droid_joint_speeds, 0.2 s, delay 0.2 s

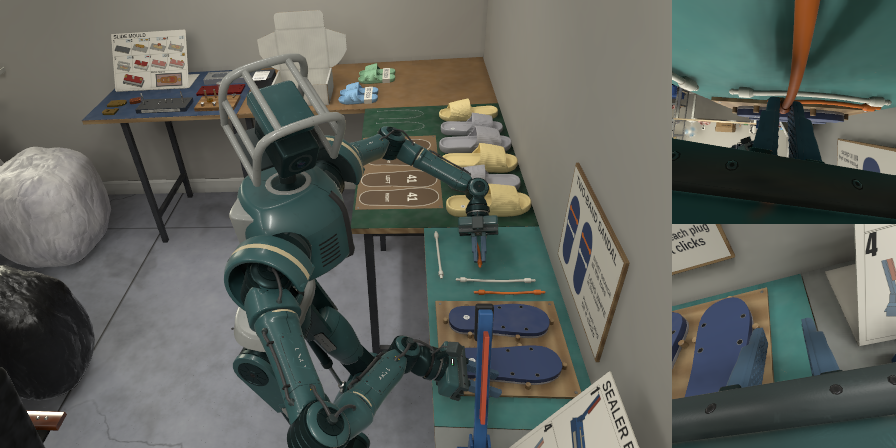R joints 68 55 -103 125 -10 -61 -83, 503 -172 99, 90 15 -41, 17 -99 0, 36. L joints 47 70 -70 83 137 -59 75, 447 304 38, 13 -79 -60, 99 7 12, 11. Torso joints 404. Base. Camera 461 -937 1088, -27 76 -60, 96 27 -9

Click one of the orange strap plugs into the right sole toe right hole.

[0.00, 0.00, 0.00, 0.00, 0.00, 0.00, 0.00, 0.67, 0.41, -0.41, 0.02, 0.25, -0.83, -0.07, -0.16, 1.00, 0.000, 0.000, 0.000, 0.00]
